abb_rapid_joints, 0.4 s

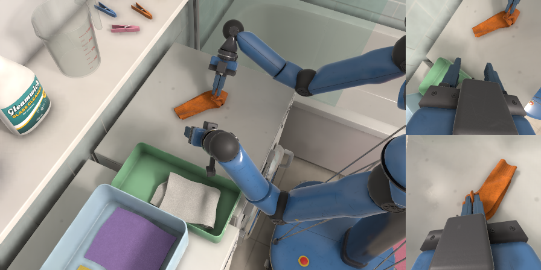R joints 6 37 80 47 -114 -79, 623 -125 914, 0 67 -74, 100 5 4, 7. L joints 3 28 122 32 -112 -54, 590 133 1027, 53 -47 -71, -85 -38 -37, 56. Torso joints 569. Base. Camera 343 693 1995, 20 -49 -85, -93 -38 0
T_ROB_R: MoveAbsJ [6.3,37.1,80.3,47.2,-114.1,-78.7], vmax, fine, tool0;
T_ROB_R: g_MoveTo 6.6;
T_ROB_L: MoveAbsJ [3.2,27.9,122.1,32.1,-111.5,-54.4], vmax, fine, tool0;
T_ROB_L: g_MoveTo 55.6;
Set_torso [568.9];
Set_base [0.0,0.0,0.0];

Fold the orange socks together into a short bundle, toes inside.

T_ROB_R: MoveAbsJ [5.8,42.5,66.8,46.3,-114.1,-80.0], vmax, fine, tool0;
T_ROB_L: MoveAbsJ [3.2,27.9,122.1,32.2,-111.5,-54.4], vmax, fine, tool0;
